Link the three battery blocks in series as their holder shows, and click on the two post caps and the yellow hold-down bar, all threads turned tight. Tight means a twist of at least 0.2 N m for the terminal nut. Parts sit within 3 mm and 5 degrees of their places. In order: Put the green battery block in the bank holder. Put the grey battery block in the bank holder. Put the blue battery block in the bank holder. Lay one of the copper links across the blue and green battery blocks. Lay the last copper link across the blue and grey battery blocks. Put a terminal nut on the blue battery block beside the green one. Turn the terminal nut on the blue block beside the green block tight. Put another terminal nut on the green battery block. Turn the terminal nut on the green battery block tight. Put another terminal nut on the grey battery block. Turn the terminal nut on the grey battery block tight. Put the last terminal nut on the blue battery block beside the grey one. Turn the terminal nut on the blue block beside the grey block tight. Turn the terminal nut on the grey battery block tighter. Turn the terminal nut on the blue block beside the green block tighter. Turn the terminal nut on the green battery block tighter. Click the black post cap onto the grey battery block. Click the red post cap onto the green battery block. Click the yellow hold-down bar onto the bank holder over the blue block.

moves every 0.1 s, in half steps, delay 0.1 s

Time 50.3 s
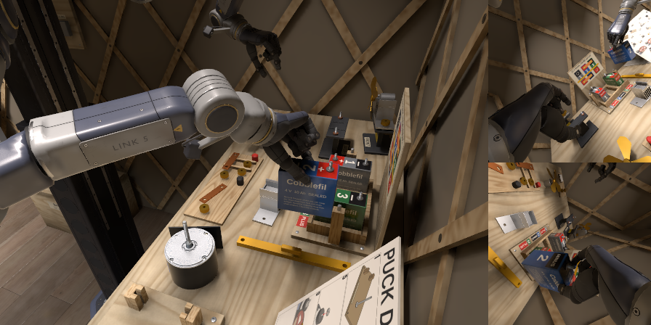C535 R529584369561577483527500596023t518522624i515575625m506545562r490543556l478541551e429547314 L516577480537585463440552560031t515485625i515422625m506457574r490459566l478461559e511500469

R566492581501510497500e590492552
R568494580499508498500e587494561
R565506577499508498500e578496566
R558526571501508497500e564504569
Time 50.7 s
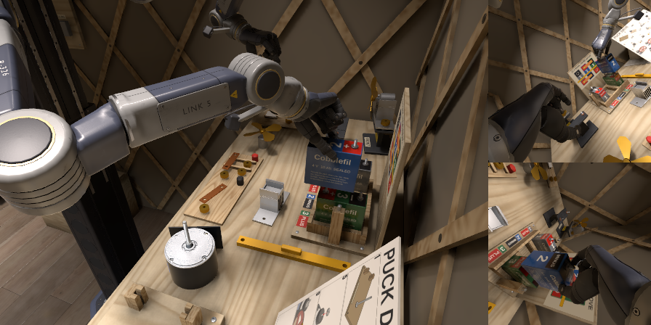C535 R545584387560577479533499594023t518522624i516575625m506545562r490543556l478541551e448545327 L516577480537585463440552560031t515485625i515422625m506457574r490459566l478461559e511500469

R542552553499506498500e542516562
R522574528499504498500e521528548
R507574508e505530532
R499556498e498524520
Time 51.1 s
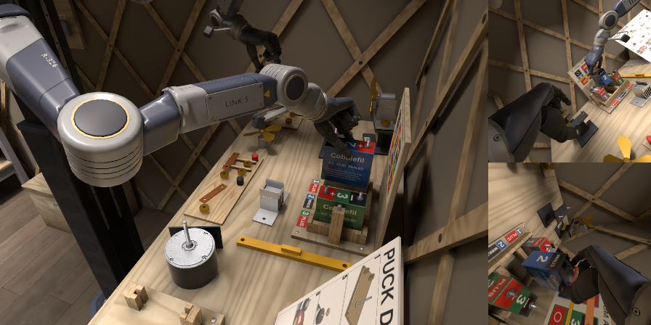C535 R554598398559578477537499593023t518522624i516575625m506545562r490543556l478541551e454551338 L516577480537585463439552560031t515485625i515422625m506457574r490459566l478461559e511500469

R496530495e499512509
R492508496t500543481e501504504
Re503498501
R495492498
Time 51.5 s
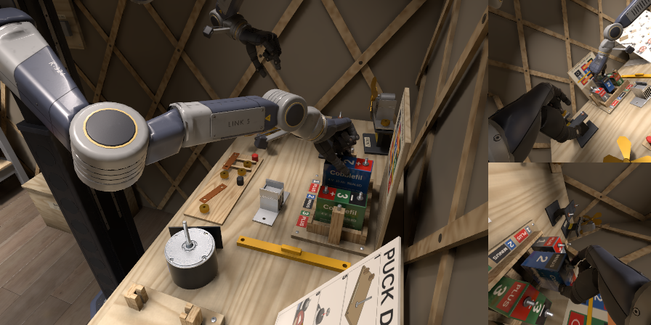C535 R554605398559577477537499593023t517522624i516575625m506545562r490543556l478541551e453552339 L516577480537585463440552560031t515485625i515422625m506457574r490459566l478461559e511500469

hold
R495498498
R494506496496496501500
R494514496
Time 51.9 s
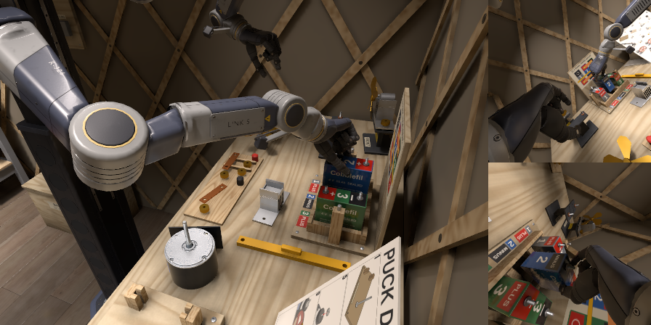C535 R554606397559577477537499593023t516522624i516575625m506545562r490543556l478541551e454552339 L516577480537585463440552560031t515485625i515422625m506457574r490459566l478461559e511500469

R495516498498498501500
R494520500
R494520500
R494522500
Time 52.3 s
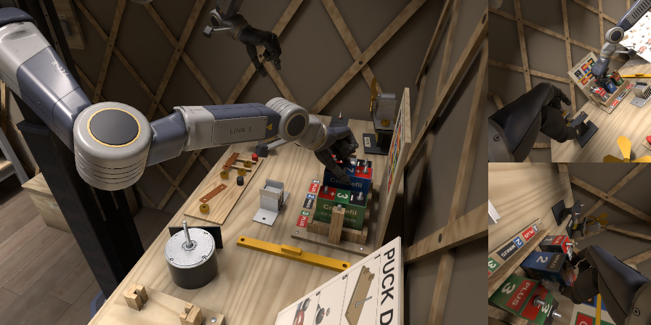C535 R554612397559577477535501594023t516522624i516575625m506545562r490543556l478541551e454554341 L516577480537585463440552560031t515485625i515422625m506457574r490459566l478461559e511500469

R494518500
R494510500
hold
hold
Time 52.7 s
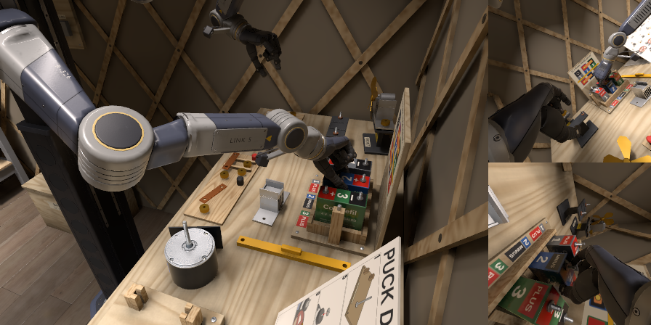C535 R554616397559577477535501594023t516522624i516575625m506545562r490543556l478541551e453555342 L516577480537585463440552560031t515485625i515422625m506457574r490459566l478461559e511500469

R496494499
hold
hold
R497498499t499523493i503474493
Rt501500500i500499500
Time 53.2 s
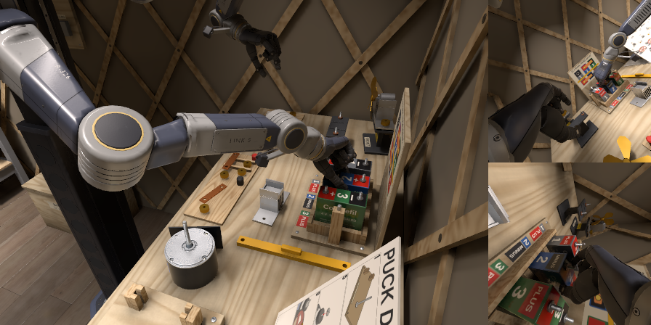C535 R554616397559577477535501594023t516522624i516575625m506545562r490543556l478541551e454555343 L516577480537585463440552560031t515485625i515422625m506457574r490459566l478461559e511500469

Rt500499500i500502500
Rt500498500i500503500
Rt499498500i500503500
Rt499497500i500503500
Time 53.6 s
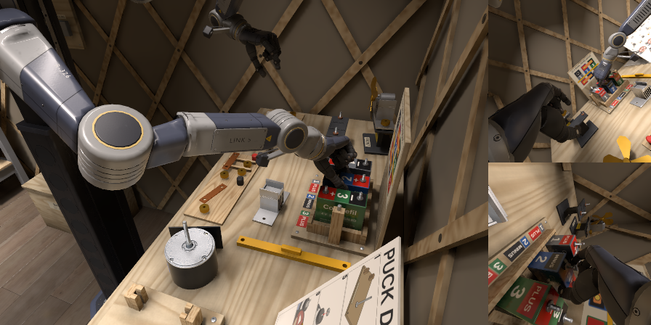C535 R554616397559577477535501594029t517518624i516579625m506545562r490543556l478541551e454555343 L516577480537585463440552560031t515485625i515422625m506457574r490459566l478461559e511500469

hold
Ri500499500
Rt500497499
Rt500497499i500498500
R495490498t500496499i500499500
R495474498t500496500
R495460498i500499500e504482486
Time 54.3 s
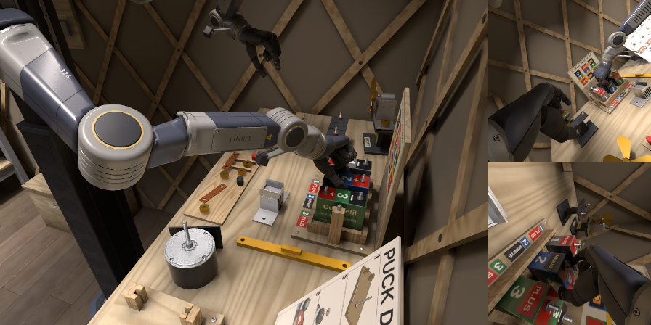C535 R554614397559577477535501594031t516515623i516578625m506545562r490543556l478541551e454555342 L516577480537585463440552560031t515485625i515422625m506457574r490459566l478461559e511500469

R496458499t500500501
R498468501t500499501m500499505r500500503l500499503
R498484501t499500501i499500500m500498507r500499504
Rt499501500m500499509r500498507l501497504
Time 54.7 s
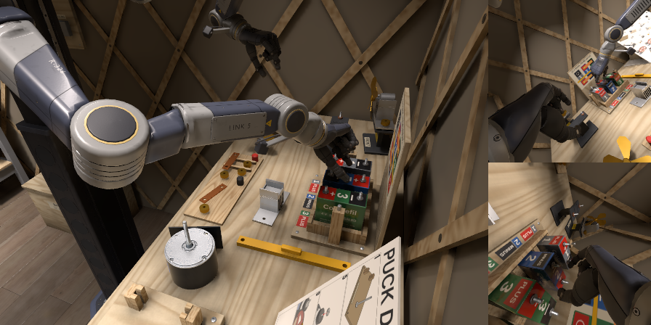C535 R554608397559577477535501594031t516514624i516577625m506543567r490542559l478541553e454552340 L516577480537585463440552560031t515485625i515422625m506457574r490459566l478461559e511500469

Rm500500506l501499504
Rt500501500m500501504r500500503l501499504
Ri500502501m500500503l500500502
Rt500494501i502509501m499501512l500500501
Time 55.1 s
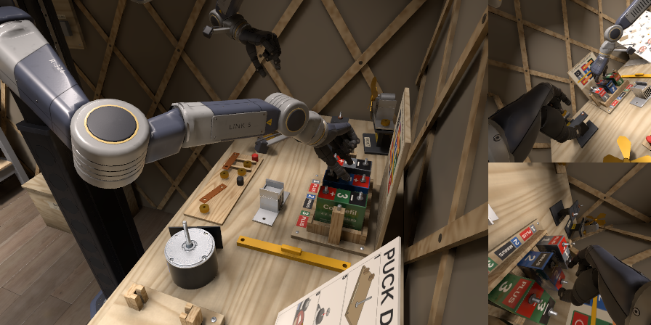C535 R554608397559577477535501594030t515515624i515578625m506544574r490541564l479539558e454552340 L516577480537585463440552560031t515485625i515422625m506457574r490459566l478461559e511500469

Rt500484501i505518501m498514535r500500501
Rt500477500i506520500m499537547l500500501
Rt500479498i506517498m501557537r500499501
Ri504510498m502543517r500499501l500500501
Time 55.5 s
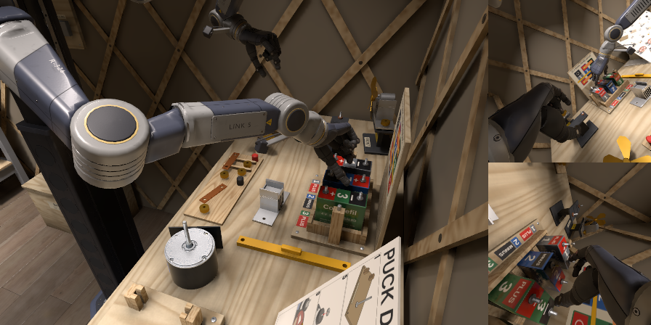C535 R554608397559577477535501594082t515492624i521601626m505578624r490541565l478539559e454552340 L516577480537585463440552560031t515485625i515422625m506457574r490459566l478461559e511500469

Rm501528502r500499501
Ri501503499l501500501
Rr500500501
R490490501t500508501i500490501m500492499
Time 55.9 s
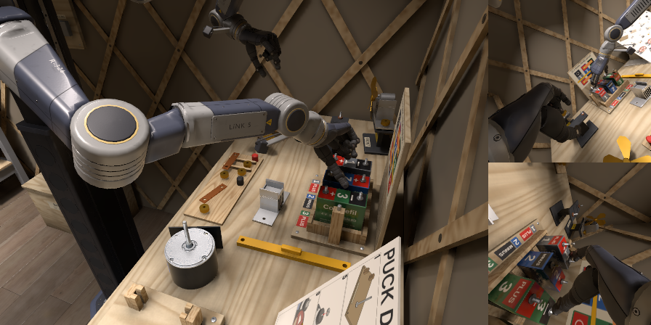C535 R554608397559577477535501594096t515488623i523606624m506606626r490540566l479539560e454552340 L516577480537585463440552560031t515485625i515422625m506457574r490459566l478461559e511500469

R479476505500504500500t500511501i500489501m500488499
R453476510501510504500t500514501i500487500m500489500
R420488519502516506500t500513500i501489500m500488500
R398496524502520506500t500513500i500488500m500488500
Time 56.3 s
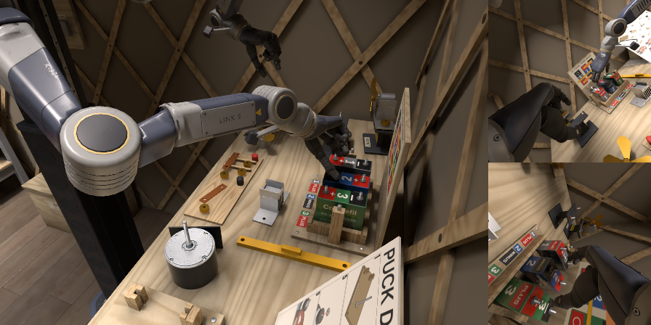C535 R544604399555579474541502591072t515503624i523590625m506592625r490540566l479539560e449556337 L516577480537585463440552560031t515485625i515422625m506457574r490459566l478461559e511500469

R393498526505524507500t500513500i500488500m500488500
R391498527505524507500t500512500i500488500m500488500e446556510
R390500525505524507500t500510500i500488500m500488500e448552516
R393500526505530509500t500509500i500493500m500488500e448552528
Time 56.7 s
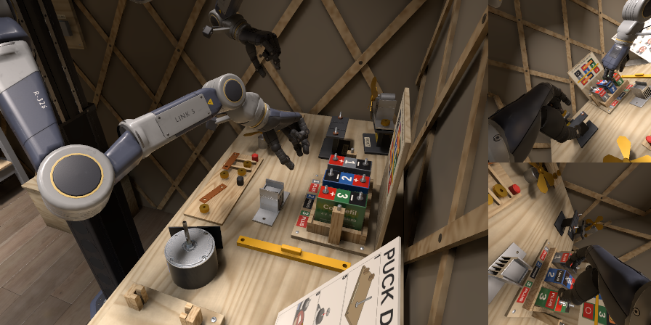C535 R520604405547582467557500582041t515518624i524574626m506575625r490540566l479539560e436569338 L516577480537585463440552560031t515485625i515422625m506457574r490459566l478461559e511500469

R395500528508540512500t500508500i500494500m500495500e454552545
R405500524513550513500t500503500m500496500e464548555
R421500521515556514500t500499500i500499500m500499500e478538558
R436500516517560513500t501508498i500495499m500494499r500500499l500500499e490526558
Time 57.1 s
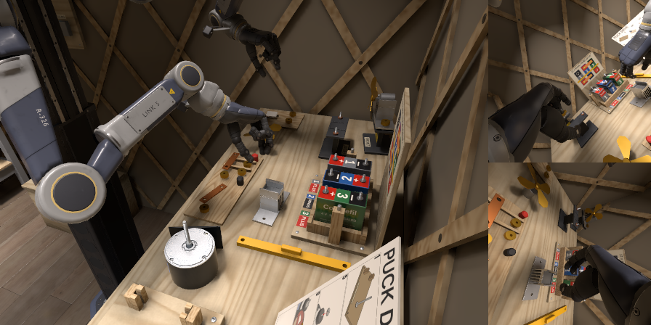C535 R499604411527589463582499557030t515524624i524568626m506568625r490540566l479539560e427580349 L516577480537585463440552560031t515485625i515422625m506457574r490459566l478461559e511500469

R449502511519562512500t500502500i500499500m500499500r500499500l500501500
R456502509520560510500t501508498i500496499m500496499r500500499l500500499
R460500507521560505500t499498500i500502500m500502500r500500501l500500501
R460498507522560501500t500497500
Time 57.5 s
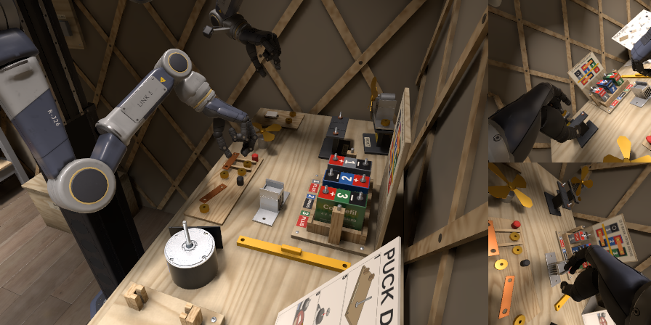C535 R489604413504596471599500513020t516530623i524565625m506565625r490540566l479539559e426583360 L516577480537585463440552560031t515485625i515422625m506457574r490459566l478461559e511500469

R460500505521560499500
R460502505521562499500t500498501
R460506505521562495500l500500499e495506523
R461518505521560493500
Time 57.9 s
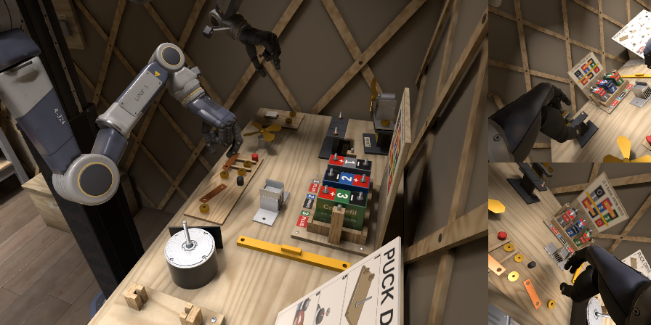C535 R480605415496599487594499467027t515525624i524568625m506568625r490540567l479539560e424585367 L516577480537585463440552560031t515485625i515422625m506457574r490459566l478461559e511500469

R459538504520560491500
R465562504516550490500
R477586502508530493500
R489586499503514497500
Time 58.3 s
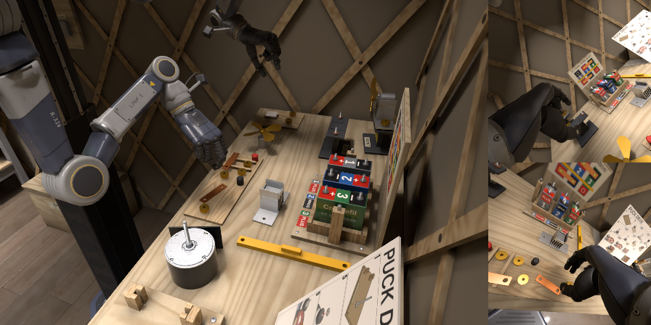C535 R474618417500600499577499436027t515526624i524568625m506568625r490540567l478539559e414588370 L516577480537585463440552560031t515485625i515422625m506457574r490459566l478461559e511500468

R496566499
R500538500
R498516501
R497502499
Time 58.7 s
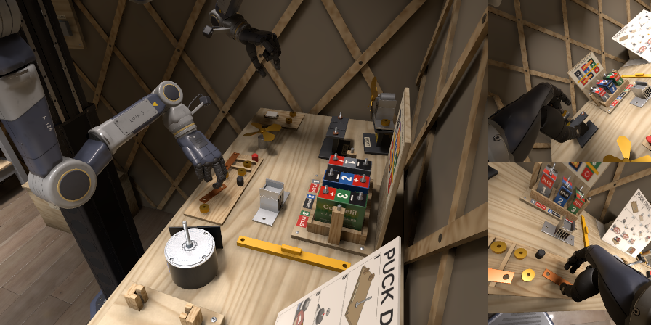C535 R473628417501600500575499434027t515526624i524568625m506568625r490540567l478539559e410589370 L516577480537585463440552560031t515485625i515422625m506457574r490459566l478461559e511500468

hold
hold
R497516499
R497532499
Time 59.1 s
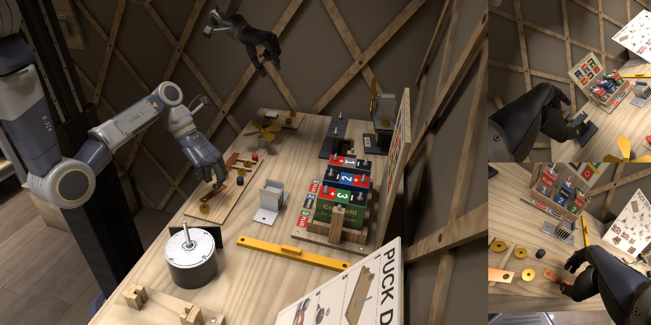C535 R473630417500600500575499434027t515526624i524568625m506568625r490540567l478539559e409589370 L516577480537585463440552560031t515485625i515422625m506457574r490459566l478461559e511500469

R497534499502500499500
R497530499
R497522499
R497512499500500500500
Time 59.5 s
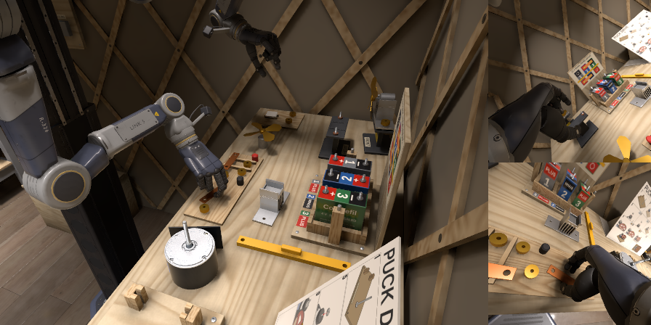C535 R473636417501600500575500434027t515526624i524568625m506568625r490540567l478539559e407589370 L516577480537585463440552560031t515485625i515422625m506457574r490459566l478461559e511500469

R497504499
R497504499
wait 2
R497502499t500505500i500496500m500496500
R497500499
